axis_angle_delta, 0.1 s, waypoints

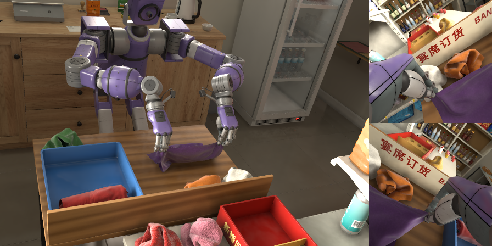R 679 -60 135, 8 5 -100, 100 -1 8, 0, tips 13 41 125, 20 52 126, 4 49 125, -13 47 121. L 680 175 134, 9 -5 -99, -100 1 -9, 0, tips 12 -45 125, 22 -48 125, 4 -53 127, -13 -47 122. Base. Camera 1686 -533 927, -75 40 -52, 38 91 16

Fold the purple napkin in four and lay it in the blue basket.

right position: -0.4 0.0 0.1; rotation: -0.04 1.00 -0.07 0.3; thumb: 0.3 2.0 -0.8; index: 0.0 -1.4 -0.6; middle: 0.0 -0.5 -0.3; ring: 0.0 0.1 0.0
left position: -0.5 0.0 0.1; rotation: -0.40 0.91 0.02 0.9; gripper: 0.0; thumb: 0.5 -2.0 -0.8; index: -0.2 1.0 -0.4; middle: 0.1 1.0 -0.5
base: 0.0 0.0 0.0
